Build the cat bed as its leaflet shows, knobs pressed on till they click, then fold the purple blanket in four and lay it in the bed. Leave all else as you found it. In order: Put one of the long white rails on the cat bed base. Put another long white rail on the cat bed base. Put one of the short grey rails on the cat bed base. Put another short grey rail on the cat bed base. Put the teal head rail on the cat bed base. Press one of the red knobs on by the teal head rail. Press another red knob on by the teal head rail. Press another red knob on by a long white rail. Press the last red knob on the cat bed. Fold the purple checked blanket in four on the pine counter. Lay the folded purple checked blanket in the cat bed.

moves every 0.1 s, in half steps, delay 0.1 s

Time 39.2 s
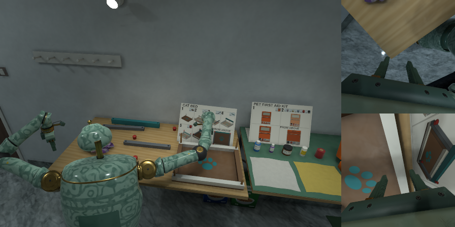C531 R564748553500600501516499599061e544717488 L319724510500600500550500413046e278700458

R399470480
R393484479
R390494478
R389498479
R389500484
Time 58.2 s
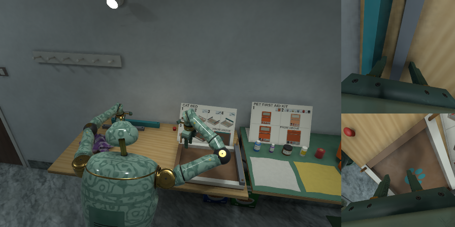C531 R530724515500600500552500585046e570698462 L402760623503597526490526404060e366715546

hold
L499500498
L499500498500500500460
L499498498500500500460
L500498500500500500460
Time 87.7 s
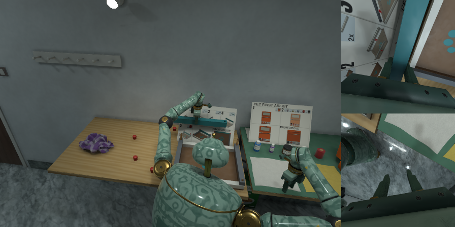C531 R648724429500600500586500550046e657698363 L550720579502599513484513402030e494692532

L512502482497500499500
L530508462496500501500
L549514444492500503500
L561518429489500502500
L561520427488500501500
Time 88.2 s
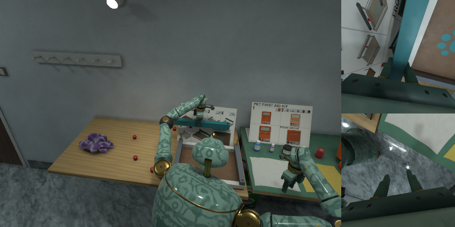C531 R648724429500600500586500550046e657698363 L556722572501600510484510402030e497693532

L556516433488500501500
L541512447491500501500
L527508465494502499500
L513502484
hold
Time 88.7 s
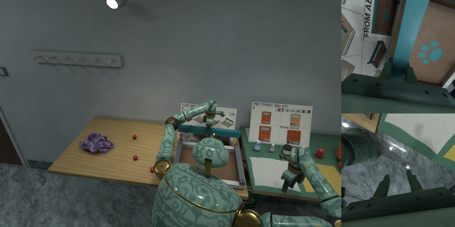C531 R648724429500600500586500551046e657698363 L569727556500600501484501401030e504695532

L499496498
hold
hold
L499502496
L501508494
L502512496
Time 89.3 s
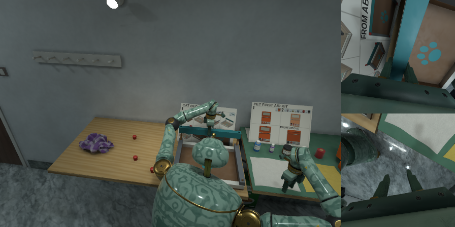C531 R648724429500600500586500551046e657698363 L570728555500600501483501401030e504695533

L501514497
L499514498
L499514498
L499514498
L498512497
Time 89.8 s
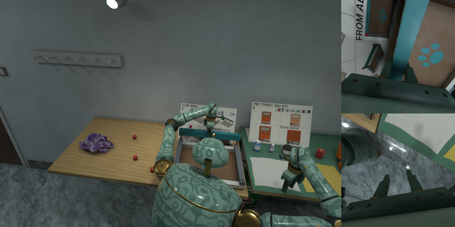C531 R648724429500600500586500550046e657698363 L571733555500600501484501401030e504698534

L499506498
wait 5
L496496498
hold
hold
hold
L498512497
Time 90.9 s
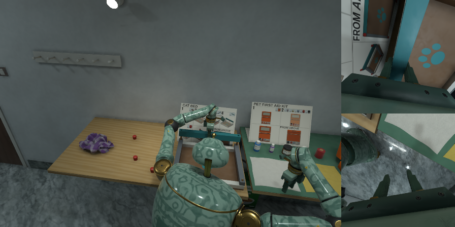C531 R648724429500600500586500550046e657698363 L571735555500600501484501401030e503700534

L498528497
L496536498
L496532498
L496524498
L496514498
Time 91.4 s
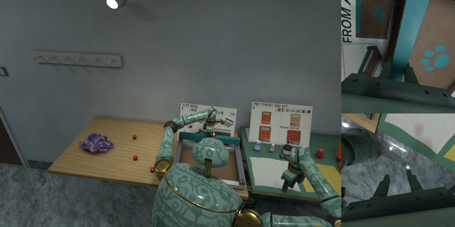C531 R648724429500600500586500550046e657698363 L571742555501600501483501401030e502704536

L496506498
hold
hold
L499496498500500500500
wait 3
L497498499500500500516
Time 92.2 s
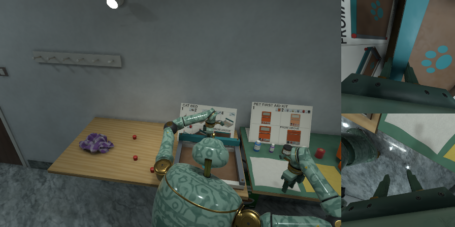C531 R648724429500600500586500551046e657698363 L571744555501600501483501401030e502706536

hold
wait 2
L499498498
L499484498
L499464498500500500510
L490442500499498498500
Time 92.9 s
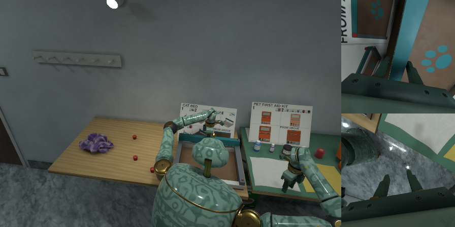C531 R648724429500600500586500551046e657698363 L570743555501600501483501401046e502705536

L481424504501496497500
L456434511502490492500
L429456517503486486500
L411478522503484483500
L408490525503482483500
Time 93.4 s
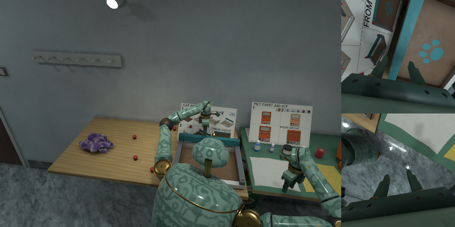C531 R648724429500600500586500550046e657698363 L561727557507600502490503400056e492698534

L406494526502480482500
L406496526502480482500
L407498530503482483500
L410500535503482483500
L413504543502482482500
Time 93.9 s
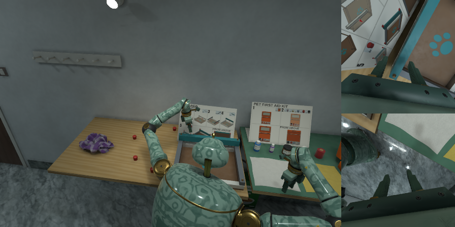C531 R648724429500600500586500550046e657698363 L535726565524597508509506401056e465706532

L417508549502482482500
L422512556503480483500
L428516564503480483500
L435520571503482483500
L442524578504484485500
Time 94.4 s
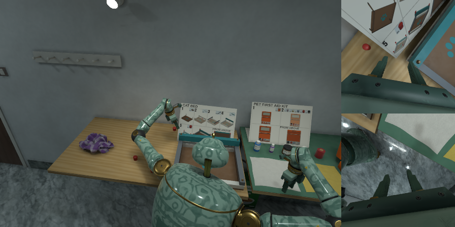C531 R648724429500600500586500550046e657698363 L513729580539591515528504404056e449714525

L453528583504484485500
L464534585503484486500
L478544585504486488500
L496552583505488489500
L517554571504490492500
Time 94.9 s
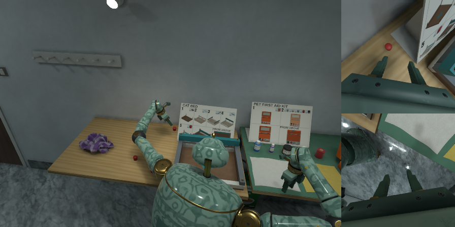C531 R648724429500600500586500550046e657698363 L501738604548584523542501409056e451717527

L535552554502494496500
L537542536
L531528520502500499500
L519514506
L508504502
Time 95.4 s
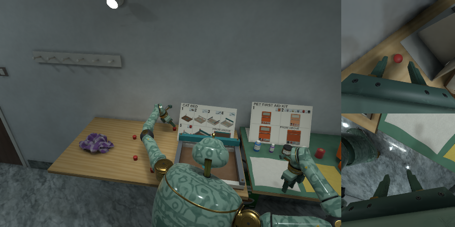C531 R648724429500600500586500551046e657698363 L507751617551582526546500411056e463720533

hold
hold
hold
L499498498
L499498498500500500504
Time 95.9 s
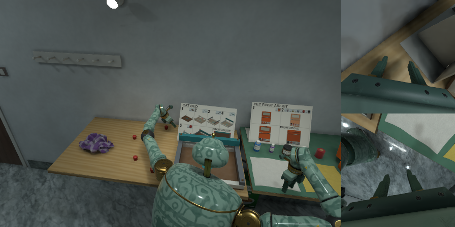C531 R648724429500600500586500551046e657698363 L509751617551582526546500411056e464720533

L496498501500494500500
L491498504498488501500
L483498507495480503500
L477498509495470506500
L474498511495466506500
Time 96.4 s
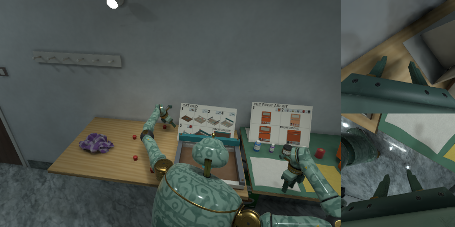C531 R648724429500600500586500551046e657698363 L506751618547583529554499416060e463720533

L469498512493464505500
L469500512493464507500
L471498510493464507500
L472498512495464506500
L471498510495464506500
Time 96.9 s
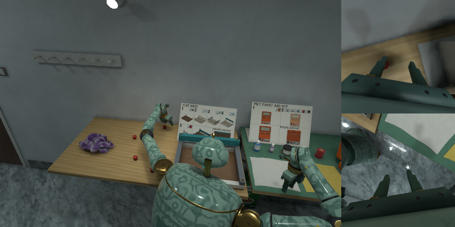C531 R648724429500600500586500550046e657698363 L499751621531588537579498439060e462719533

L472498509495466506500
L474498508495468506500
L478498507493474505500
L485498506497482502500
L491498501499490503500
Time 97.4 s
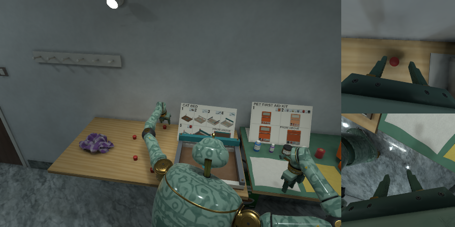C531 R648724429500600500586500551046e657698363 L492751624515591539594499466060e466717534

hold
hold
hold
hold
L497512499
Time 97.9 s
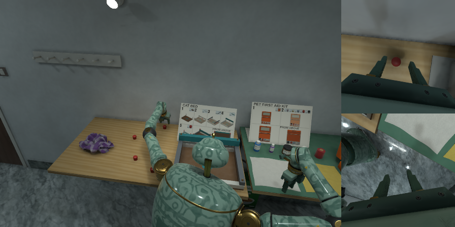C531 R648724429500600500586500551046e657698363 L491751625512591539596500470060e467716534

L497528499
L497542499
L497546499
L497538499
L499526498
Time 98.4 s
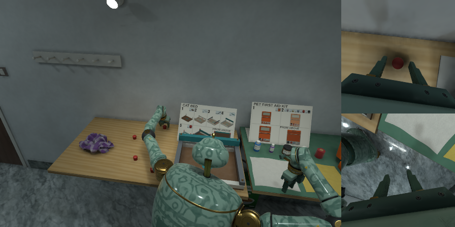C531 R648724429500600500586500551046e657698363 L490761625512591539596500470060e465720534

L497512499
hold
hold
L502498499500500500460
L500498500500500500460
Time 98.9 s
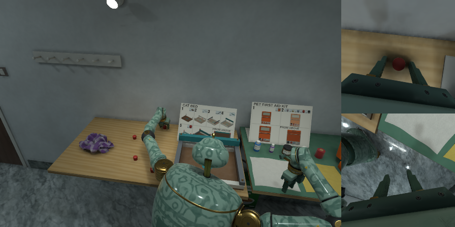C531 R648724429500600500586500550046e657698363 L490763625512591539595500470055e464722534

L499498498500500500461
hold
hold
hold
L498478494
L497454488500502500500
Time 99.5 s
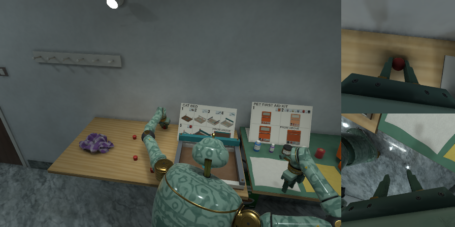C531 R648724429500600500586500550046e657698363 L490763625512591539595500470030e464722534

L497430471500504500500
L504414453500506500500
L511416434500510500500
L519428422497514499500
L526436414497518499500
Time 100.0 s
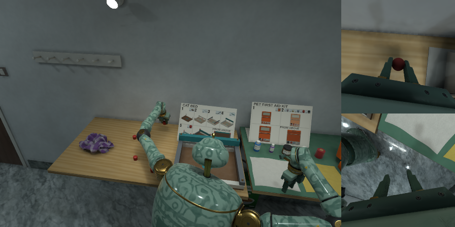C531 R648724429500600500586500551046e657698363 L491745615514591540594501466030e456717529

L532440412497520499500
L542444413497518499500
L554450417497518499500
L565456421497518499500e502482499
Re498496497 L574462425497516499500e511478505
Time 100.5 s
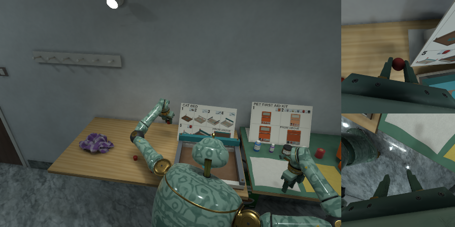C531 R648724429500600500586500550046e657698363 L501729592520591536587501450030e448715524

L582468429498516501500
L588474437498516501500
L593476441499516498500
L594478443499516498500
L598484448500516500500
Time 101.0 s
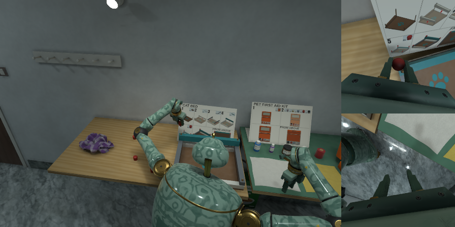C531 R648724429500600500586500551046e657697363 L523720573525591532579500438030e455709527

L601488453500514500500
L602492457499514498500
L602494461499516498500
L603496466501516497500
L604498468502514499500
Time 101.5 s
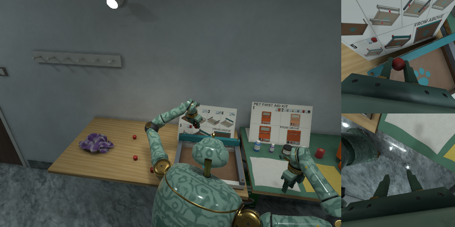C531 R648724429500600500586500551046e657697363 L551717560529592528569500428030e473703534

L606500471500514500500
L606502474499514498500
L604502475501514497500
L606502474502516499500
L607504475502514499500
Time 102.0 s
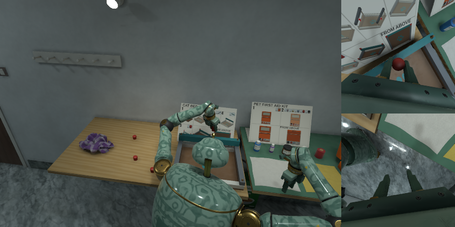C531 R648724429500600500586500551046e657697363 L581718552532592523559500419030e498700535

L606504478501510497500
L600504480501508497500
L590506482
L567504488503502498500
L544502494
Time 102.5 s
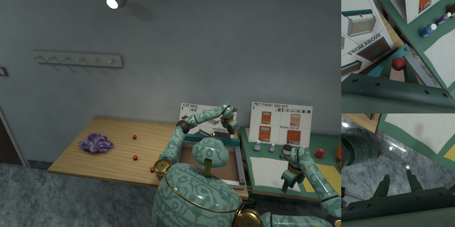C531 R648724429500600500586500551046e657697363 L609720545534592520551500414030e524698528

L521500498
hold
hold
hold
hold
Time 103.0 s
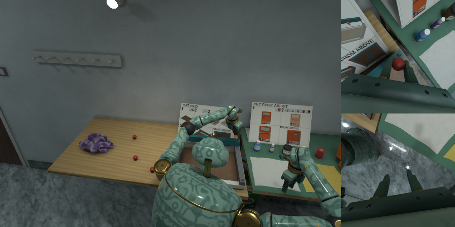C531 R648724429500600500586500551046e657697363 L615720544535591521550500414030e529698525

L509512503
L520526508
L526532509
L524532510
L516524506
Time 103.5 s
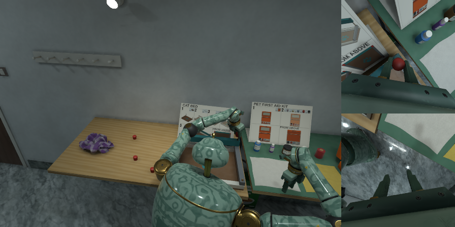C531 R648724429500600500586500550046e657698363 L620726546535591521550500414030e533701524

L507516503
L500512500
L499512498
L499512498
L499510498
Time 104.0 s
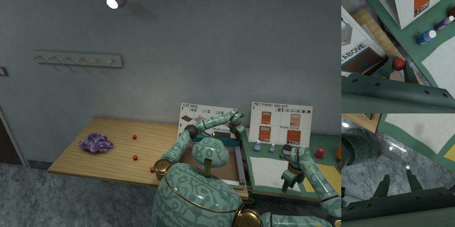C531 R648724429500600500586500551046e657697363 L621731547535591521550501414030e534704524

L499506498
hold
hold
hold
L499506498
L499516498
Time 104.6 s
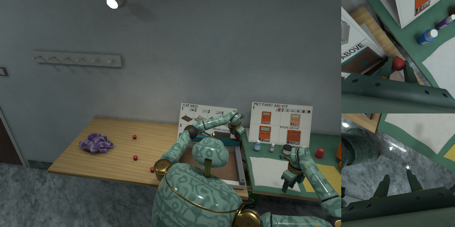C531 R648724429500600500586500551046e657697363 L621733547535591521550501414030e534705525

L499520498
L499520498
L499522498
L499522498
hold
hold
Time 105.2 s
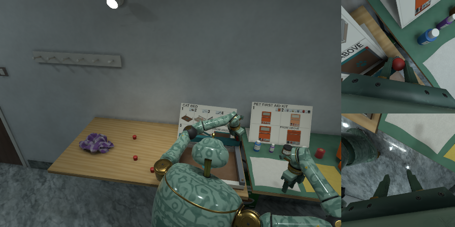C531 R648724428500600500586500550046e657698363 L621734547536590522550501414030e533707526

L499512498
L497504499495500503516
L497502499497500502500
hold
L499496498
L499494498
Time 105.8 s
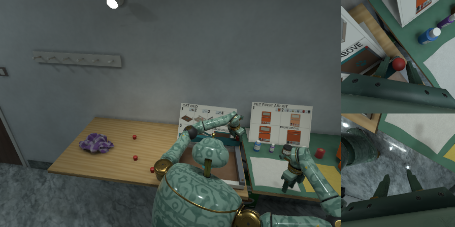C531 R648724429500600500586500551046e657698363 L621735547535591521551500414046e533706525

L499478498
L494456502500500500514
L477434506499502503500
L456424513498504504500
L430438521499504506500
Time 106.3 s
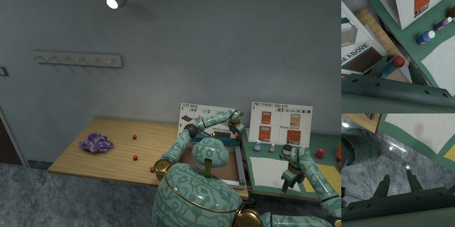C531 R648724429500600500586500551046e657697363 L619726547535592520550500413060e533701524

L410462528497506507500
L402486531496508508500
L399502530497508509500
L397512530495508511500
L397518530495506511500
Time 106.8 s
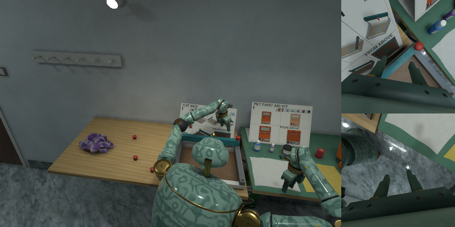C531 R648724429500600500586500551046e657698363 L596717555530594516544501410060e515695530

L397520530497506509500
L398520531497508509500
L398520531495508511500
L398520529495508511500
L398520529495506511500
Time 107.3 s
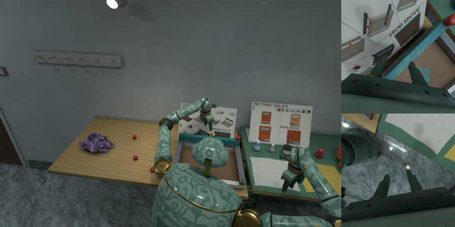C531 R648724429500600500586500550046e657698363 L568722564523597511538502408060e493698534

L398518531497506509500
L398520531497508509500
L399520530497508509500
L399518530497506509500
L399518530497506509500
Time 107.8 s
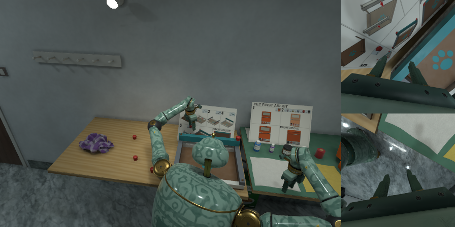C531 R648724429500600500586500551046e657698363 L540728573515599507531502405060e474700533

L399518530495508511500
L399518530495508511500
L399522530497506509500
L402526531498506508500
L404532530497506509500
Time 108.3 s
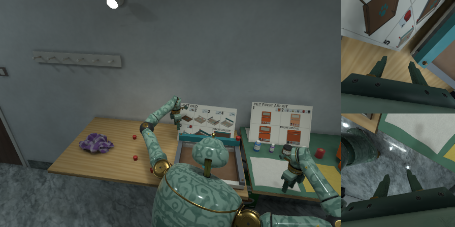C531 R648724429500600500586500551046e657698363 L512733582507600503525501403060e462703530

L408540529497506509500
L424550523497506507500
L442558518499504506500
L466550511501502504500
L487536502
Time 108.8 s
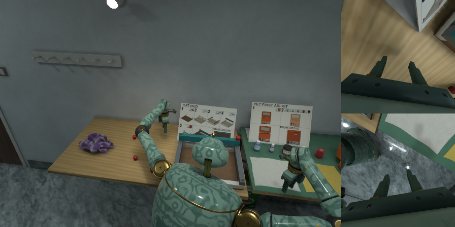C531 R648724429500600500586500551046e657698363 L489746590501600500519499402060e455708528

L496518498
L500504500
hold
hold
B500501501
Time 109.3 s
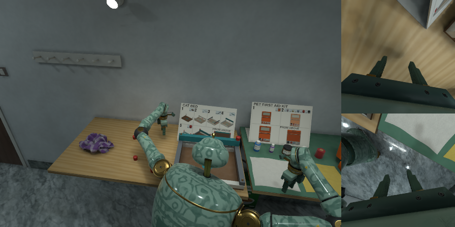C531 R648724429500600500586500551046e657697363 L488751590500600500519500402060e454710528

B497507507
B492518519
B488529531
B485536538
B484537540
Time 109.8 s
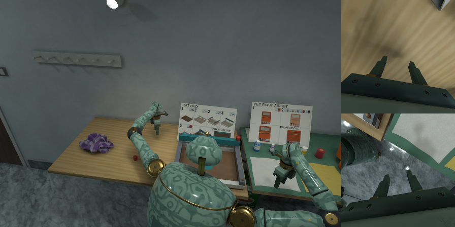C531 R638724438500600500583500555046e650698373 L469751591500600500524500403060e439710526

B486533536
B490526527
L503498498 B494515515
hold
hold
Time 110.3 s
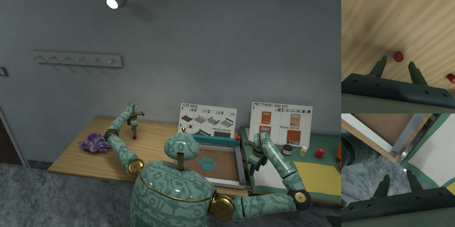C531 R615724457500600500577500564046e636697393 L430752589500600500535500406060e408711521

hold
hold
hold
hold
L501512497
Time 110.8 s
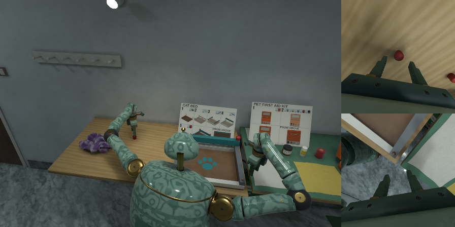C531 R615724457500600500576500564046e635697393 L430751589500600500535500406060e407711521

L501528497
L500538500
L502544499
L501538497
L501526497
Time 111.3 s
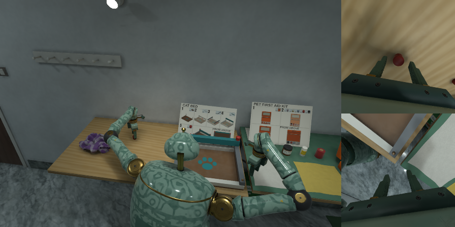C531 R616724456500600500577500564046e635698393 L431760589500600500535500406060e407714521

hold
L500502500
hold
L499500498500500500460
L499498498500500500460
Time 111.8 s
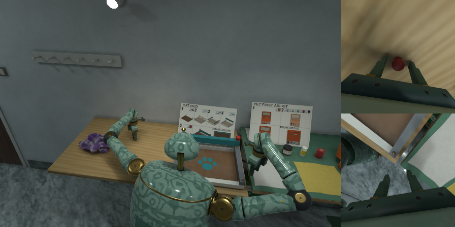C531 R616724457500600500577500564046e635697393 L431763589500600500535500406060e406715521

L499498498500500500460
L500498500500500500470
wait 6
L499500498
hold
hold
L499498498
hold
L499496498
